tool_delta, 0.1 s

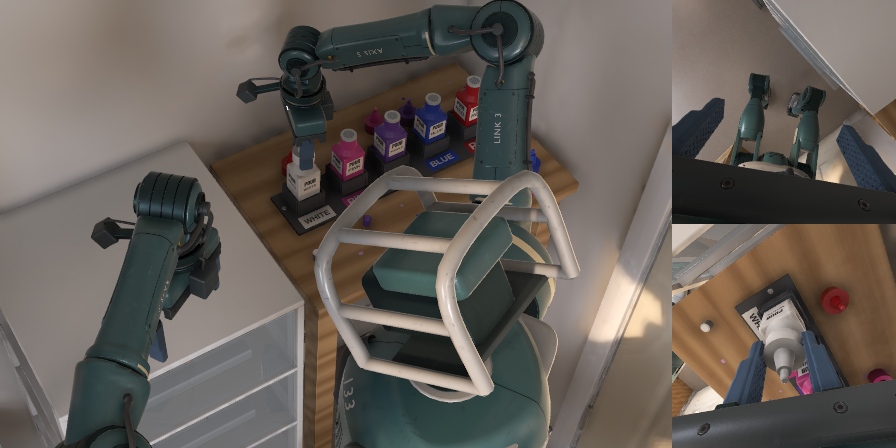R -16 1216 1167, 1 100 0, -25 0 97, 35. L -152 1062 741, 0 100 0, 45 0 89, 110. Base. Camera 1336, 2 77 64, 100 -3 0

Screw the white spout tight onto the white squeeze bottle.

R500501501500500500511 L500500500 B500500500
